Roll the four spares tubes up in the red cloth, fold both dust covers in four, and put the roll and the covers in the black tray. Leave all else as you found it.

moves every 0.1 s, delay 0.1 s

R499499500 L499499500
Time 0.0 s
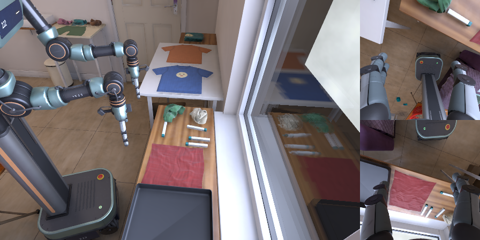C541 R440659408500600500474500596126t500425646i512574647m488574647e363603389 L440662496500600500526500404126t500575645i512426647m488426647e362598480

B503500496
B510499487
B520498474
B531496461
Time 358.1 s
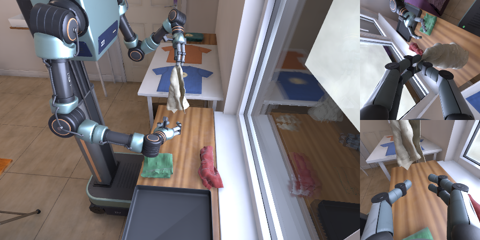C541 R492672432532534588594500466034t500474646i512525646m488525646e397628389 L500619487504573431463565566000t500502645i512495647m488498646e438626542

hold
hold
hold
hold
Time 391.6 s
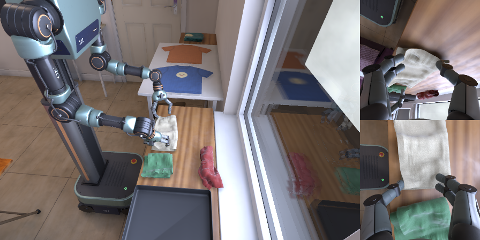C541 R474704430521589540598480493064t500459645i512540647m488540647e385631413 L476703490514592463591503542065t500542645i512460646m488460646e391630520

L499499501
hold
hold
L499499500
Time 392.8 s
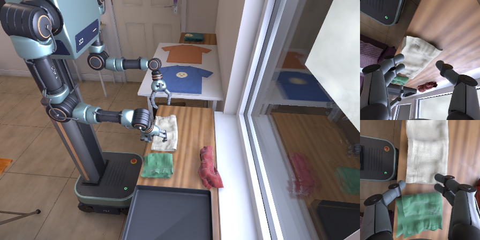C541 R471693428515593535597480511060t500461645i512538647m488538647e383631414 L475684495514592463591503542065t500542645i512460646m488460646e387630522

R497489494491485499500 L498469513
R496491492491486499500 L498471515500500501500
R496492491492486499500 L499473516
R495493490492485499500 L499472517
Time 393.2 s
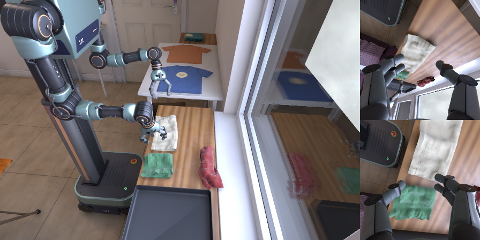C541 R469689424510596525592482535060t500461645i512538647m488538647e385631416 L475671501514592463591504542065t500542645i512460646m488460646e389630529

R494494488491485500500 L499473519499500501500
R494494487491485500500 L499474521
R494495486491485499500 L499476523499501501500
R492496485491485499500 L498477523499501502500
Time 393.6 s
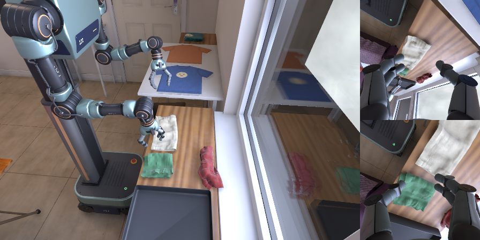C541 R467687418506599514581487557060t500461645i512538647m488538647e384630417 L475660510512592462591505542065t500542645i512460646m488460646e392629545

R492497485492486499500 L498480521
R494498488493489499500 L499485517500500501500
R496499492496493499500 L499491511
L499496504
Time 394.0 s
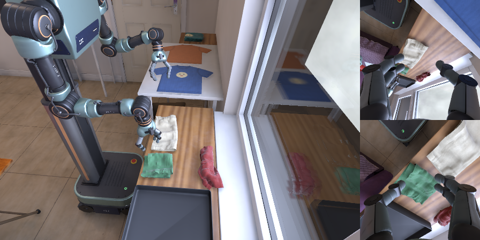C541 R465686413505600505570493571060t500461645i512538647m488538647e382630418 L475654518511592462591507542065t500542645i512460646m488460646e396625560

hold
hold
hold
hold
hold
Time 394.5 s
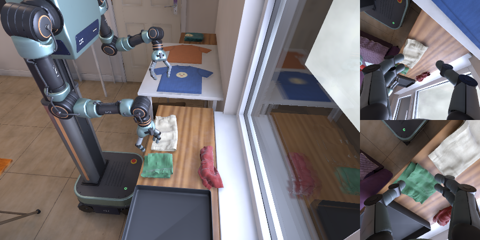C541 R464686413505600505570493571060t500461645i512538647m488538647e382630418 L475654518511592462591507542065t500542645i512460646m488460646e396624561

L499499500 B500500506
B500500517
R499499499499500500500 B500500530
B500500541
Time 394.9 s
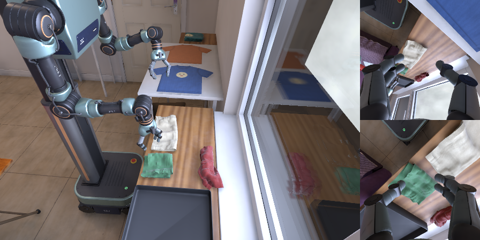C541 R467686417505600505567493574060t500461645i512538647m488538647e385630418 L472654522512592462589507546065t500542645i512460646m488460646e391624562

R499499501500500500500 B500500551
B500500562
B499500567
B499500572
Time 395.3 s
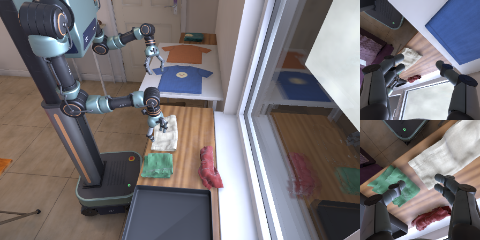C541 R475686435504600506553493585060t500461645i512538647m488538647e394630421 L462654539519592465579507561065t500542645i512460646m488460646e375624563

R499499499 B500500576
B500500577
B500500575
B500500574
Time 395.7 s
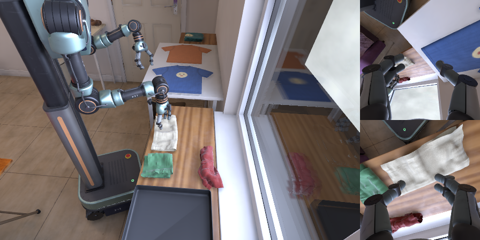C541 R481686462502600506529493595060t500461645i512538647m488538647e405630427 L441654560527592471561507579065t500542645i512460646m488460646e354624561

B500500566
B500500561
B500500552
B500500541
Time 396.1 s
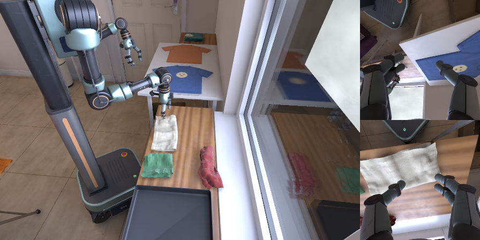C541 R481686481501600507512493599060t500461645i512538647m488538647e413630434 L425654570532592476546507588065t500542645i512460646m488460646e338624556

B500500530
L500499499 B500500518
hold
hold
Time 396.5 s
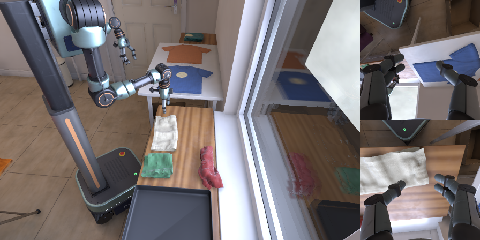C541 R481686486501600507508493599060t500461645i512538647m488538647e415630437 L420654573533592478542507590065t500542645i512460646m488460646e332624554

R500502490499499500500t500502500i500498500m500498500 B500500500
R501506480498497500500t500505500i500495500m500495500
R501510471498495500500m500495500
R501513466498494500500t500505500i500495500m500495500
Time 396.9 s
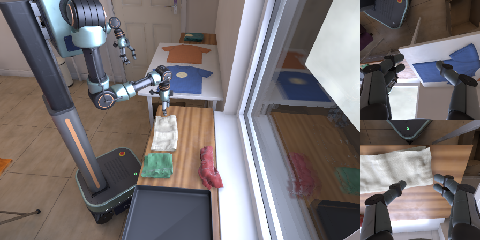C541 R481689479500600504503496600053t500464645i512534647m488535647e416630430 L420654573533592478542507590065t500542645i512460646m488460646e332624554

R502515467498495500500t500501500i500499500m500499500
R502516471498497500500t500507499i500495499m500494499
R501516477499498500500t500503500i500497500m500497500
R501516482t500507499i500494499m500494499
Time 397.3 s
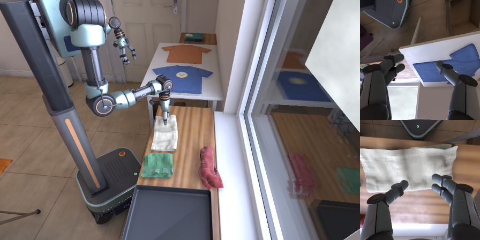C541 R482696466500600502498498600044t500470645i512530646m488530646e418629418 L420654572533592478542507590065t500542645i512460646m488460646e332624554

R500517485t500500501i500500501m500500501
R500517488i500501500m500501500
R500516492t500497501
R499513495
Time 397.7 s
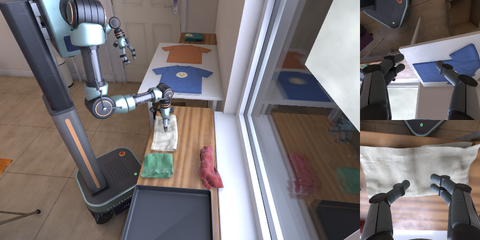C541 R482704461500600502498498600043t500470646i512530646m488530647e419628414 L420654572533592478542507591065t500542645i512460646m488460646e333624554

R499511498
R499510499
R500509500
R500507500
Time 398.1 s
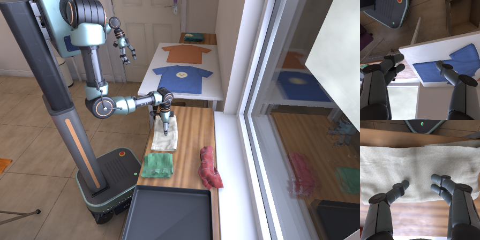C541 R482709461500600502498498600044t500469646i512530646m488530646e419629415 L420654572533592478542507591065t500542645i512460646m488460646e333624554

R500505500
R499503499
hold
hold
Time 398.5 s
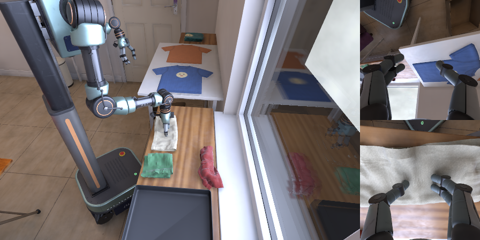C541 R482710461500600502498498600044t500469645i512530646m488530646e420629416 L420654572533592478542507591065t500542645i512460646m488460646e333624554

hold
Rt500505500i500496500m500495500
hold
Rt500505500i500496500
Rt500505500i500496500m500495500
Rt500505500i500496500m500495500
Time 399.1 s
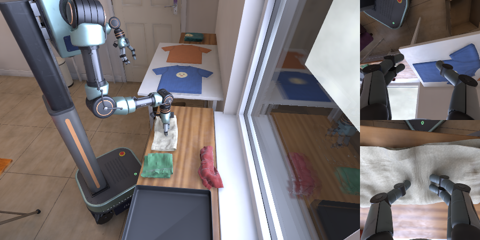C541 R482710461500600501498499600036t500473645i512527646m488526646e420629416 L420654572533592478542507590065t500542645i512460646m488460646e333624554

Rt500505500i500496500m500495500
Rt500505500i500496500m500495500
Rt500505500i500496500m500495500
Rt500505500i500496500m500495500
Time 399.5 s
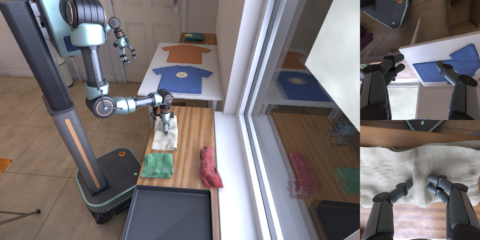C541 R482710461500600502498499600026t500478645i512522646m488521647e420629416 L420654572533592478542507590065t500542645i512460646m488460646e333624554

Rt500505500i500496500m500495500
Rt500504500i500496500m500495500
Rt500504500i500496500m500495500
Rt500504500i500496500m500495500
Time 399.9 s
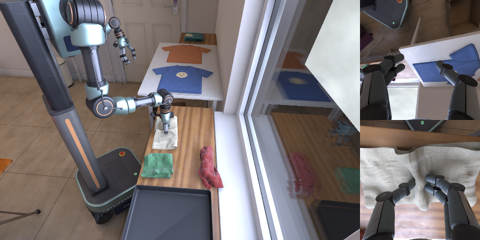C541 R482710461500600502498498600017t500483645i512518646m488515647e420629416 L420654572533592478542507591065t500542645i512460646m488460646e333624554

Rt500504500i500496500m500495500
Rt500504500i500496500m500495500
Rt500504500i500496500m500495500
Rt500504500i500495500m500495500
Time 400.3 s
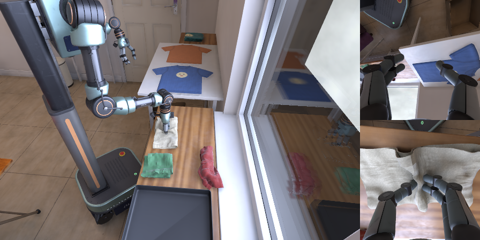C541 R482710461500600502498498600008t500487645i512514646m488510647e420629416 L420654572533592478542507591065t500542645i512460646m488460646e333624554

Rt500505500i500495500m500495500
Ri500495500m500494500
Rt500505500i500495500m500494500
Rt500501500i500494500m500493499
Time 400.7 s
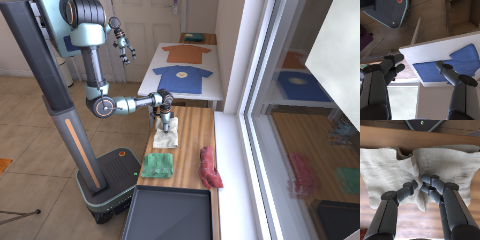C541 R482709461500600502498498600001t500490646i512509647m488506648e420629416 L420654572533592478542507591065t500542645i512460646m488460646e333624554

Ri500494500m500498499
Rt500500499i500493499
Rt500503499i500497499m500496499
Rt500512495i500492496m500489496
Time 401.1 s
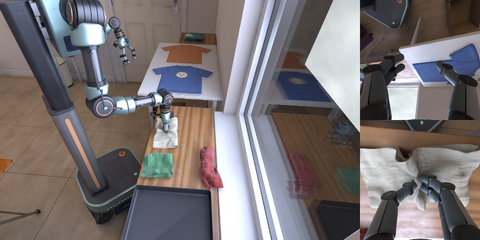C541 R482709461500600502498498600000t500488646i512506648m488506648e420629416 L420654573533592478542507591065t500542645i512460646m488460646e332624554

Rt500520490i500486492m500483492
Rt500526486i500481490m500479489
hold
Rt500524487
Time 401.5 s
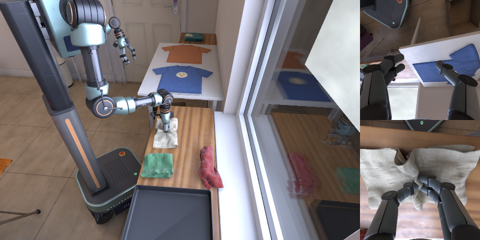C541 R482710461500600502498498600000t500491645i512504646m488505647e420629416 L420654573533592478542507590065t500542645i512460646m488460646e333624554

Rt500523487
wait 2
R499501498
R499498498
R499494498
R499489498
R499485499
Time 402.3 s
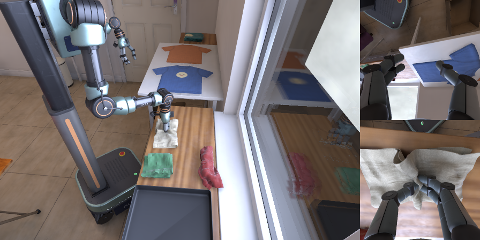C541 R482707461500600502498498600000t500491645i512504646m488504647e419628415 L420654572533592478542507590065t500542645i512460646m488460646e333624554

R499483500
R499484500
R500484499
R500484499
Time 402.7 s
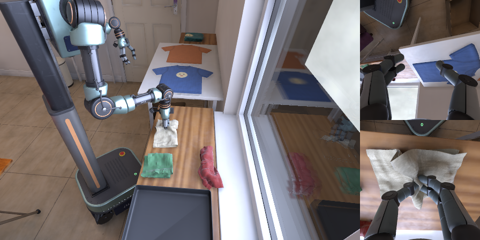C541 R482699461500600502498498600000t500491645i512504646m488504647e419628413 L420654572533592478542507590065t500542645i512460646m488460646e332624554

R499483499
R499484499
R499487499
R499490500
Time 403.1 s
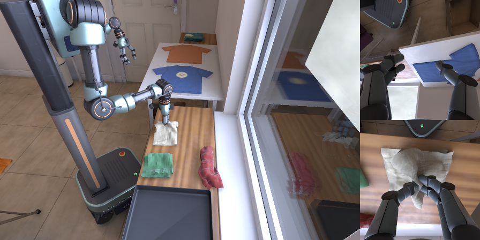C541 R482693461500600502498498600000t500491645i512504646m488504647e419627411 L420654572533592478542507590065t500542645i512460646m488460646e333624554

R500494500
hold
hold
hold
hold
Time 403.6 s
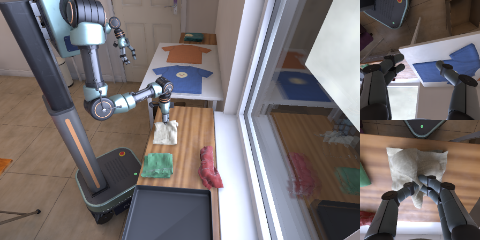C541 R482693461500600502498498600000t500491645i512504646m488504647e420627411 L420654572533592478542507591065t500542645i512460646m488460646e333624554

hold
R499500500
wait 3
R499496499
R499491499
R499485499
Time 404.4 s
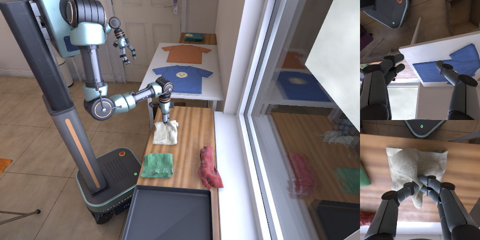C541 R482692461500600502498498600000t500491645i512504646m488504647e420627410 L420654572533592478542507590065t500542645i512460646m488460646e333624554

R498482499
R498481498
R498480498
R498480498
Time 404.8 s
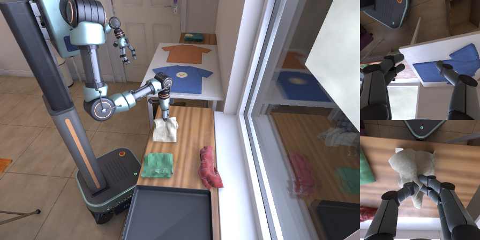C541 R481684461500600502498498600000t500491645i512504646m488504647e421626408 L420654572533592478542507590065t500542645i512460646m488460646e333624554

R498480498
R498480498
R498480498
R498481499
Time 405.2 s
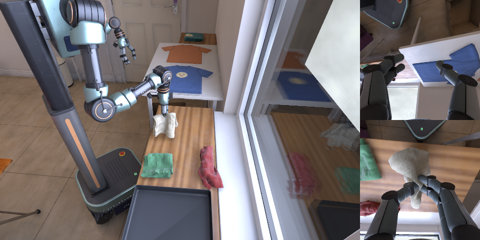C541 R481676460500600502498498600000t500491645i512504646m488504647e423625405 L420654572533592478542507590065t500542645i512460646m488460646e333624554

R499480499
R498484499
R499489498
R499494499
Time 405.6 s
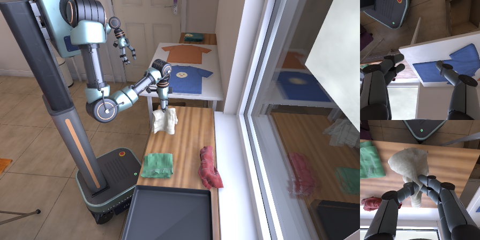C541 R480668460500600502498498600000t500491645i512504646m488504647e425625403 L420654572533592478542507590065t500542645i512460646m488460646e333624554

hold
hold
hold
hold
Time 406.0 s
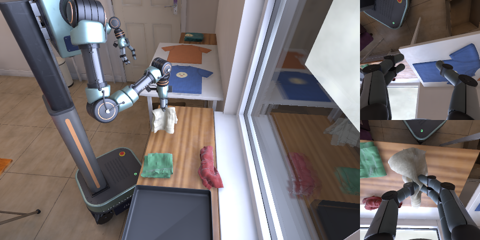C541 R480668460500600502498498600000t500491645i512504646m488504647e426625403 L420654572533592478542507591065t500542645i512460646m488460646e333624554

hold
hold
hold
hold
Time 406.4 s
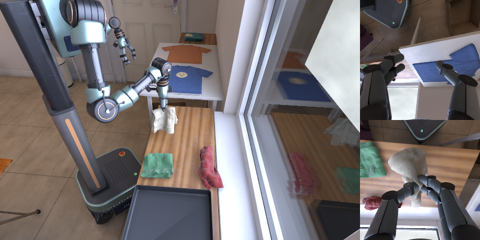C541 R480668460500600502498498600000t500491645i512504646m488504647e426625403 L420654572533592478542507590065t500542645i512460646m488460646e333624554

hold
hold
hold
hold
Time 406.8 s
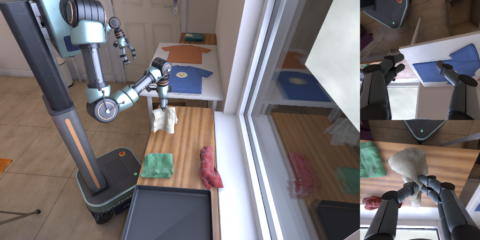C541 R480668460500600502498498600000t500491645i512504646m488504647e426625403 L420654572533592478542507591065t500542645i512460646m488460646e333624554

hold
hold
hold
B501498496
B505492485
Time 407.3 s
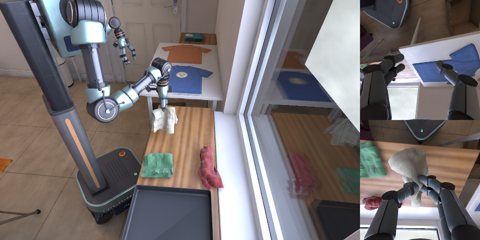C541 R480668459500600502498498600000t500491645i512504646m488504647e426625403 L421654572533592478542507590065t500542645i512460646m488460646e333624554

B511483468
B517474453
B520467442
B522463435
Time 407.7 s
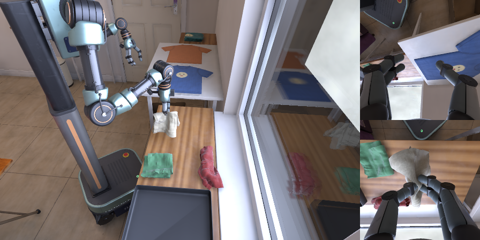C541 R488667441500600502511498599000t500491645i512504646m488504647e427624391 L444654561530592474554507584065t500542645i512460646m488460646e355625553

B523462432
B521465436
B518469442
B515475453
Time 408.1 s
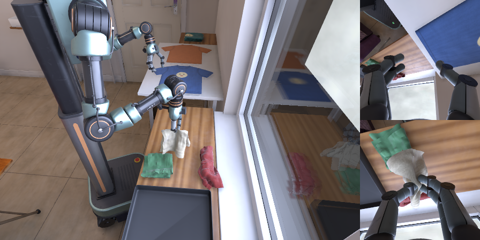C541 R497668414500600502528498596000t500491645i512504646m488504647e427624375 L474654539524592469567507573065t500542645i512460646m488460646e387624548

B511483467
B505492484
hold
hold
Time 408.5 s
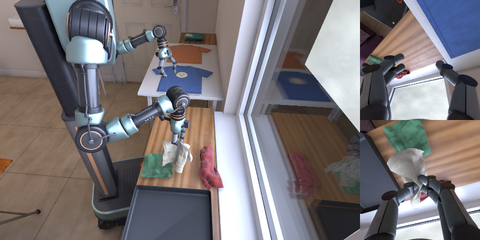C541 R498668401500600502536498593000t500491645i512504646m488504647e426624369 L486654528522592467573507568065t500542645i512460646m488460646e397624545

hold
hold
hold
hold
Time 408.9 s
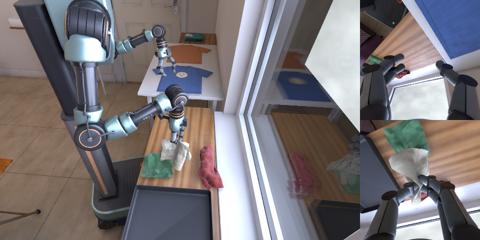C541 R498668402501600502536498593000t500491645i512504646m488504647e426625370 L485654529522592467573507568065t500542645i512460646m488460646e397624545

hold
hold
hold
hold
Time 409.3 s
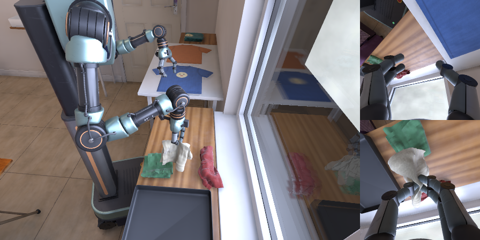C541 R498668402501600502536498593000t500491645i512504646m488504647e426625370 L486654528522592467573507568065t500542645i512460646m488460646e397624545

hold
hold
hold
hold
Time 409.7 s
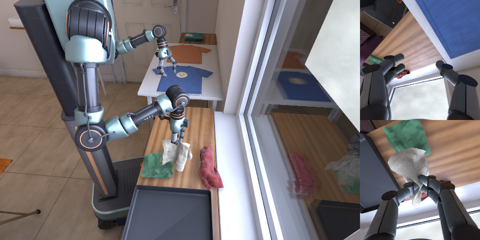C541 R498668401501600502536498593000t500491645i512504646m488504647e426625370 L486654528522592467573507568065t500542645i512460646m488460646e397624545

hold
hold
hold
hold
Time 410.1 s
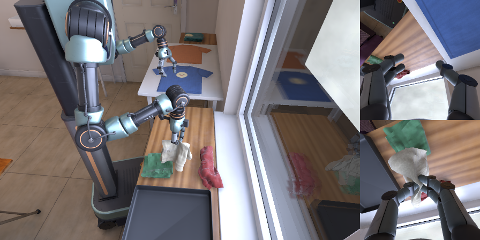C541 R498668402501600502536498593000t500491645i512504646m488504647e426625370 L486654528522592467573507568065t500542645i512460646m488460646e397624545

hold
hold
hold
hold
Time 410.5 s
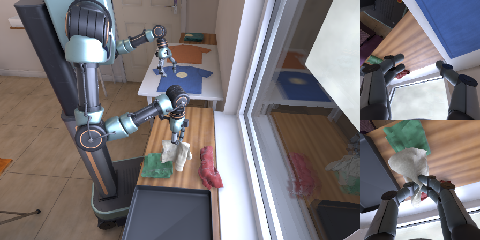C541 R498668402501600502536498593000t500491645i512504646m488504647e426625370 L486654528522592467573507568065t500542645i512460646m488460646e397624545

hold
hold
R495500497500499500500
R490501495500498500500
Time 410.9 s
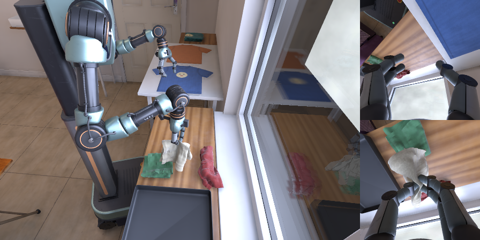C541 R497668401501600502535498594000t500491645i512504646m488504647e425624369 L486654528522592467573507568065t500542645i512460646m488460646e397624545

R485502491500496500500
R482503488500495500500
R481505486500495500500
R482505486500495500500
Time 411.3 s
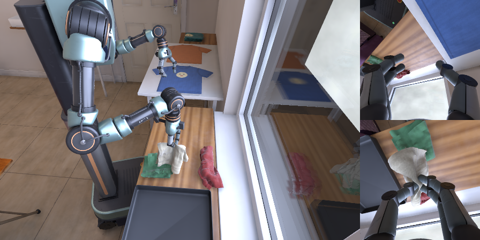C541 R491669397500600502530498595000t500491645i512504646m488504647e420618359 L486654528522592467573507568065t500542645i512460646m488460646e397624545

R484505486500495500500
R484505486500495500500
R484506485500495500500
R485506485501495501500
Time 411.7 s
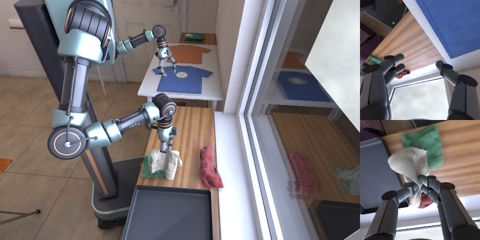C541 R484672391500600501523499597000t500491645i512504646m488504647e417608346 L486654528522592467573507568065t500542645i512460646m488460646e397624545

R486507484501495502500
R487508483501495502500
R489508483501495502500
R491507482501496503500
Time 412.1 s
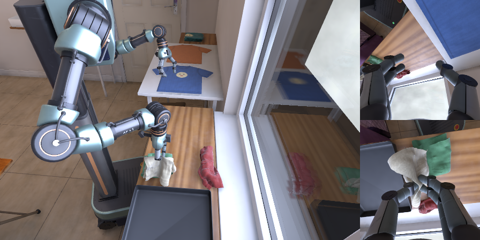C541 R478676383497600503514497599000t500491645i512504646m488504647e420595335 L486654528522592467573507568065t500542645i512460646m488460646e397624545

R493508481502496503500
R495508481502497502500
R496508480501497502500
R497508479501498502500
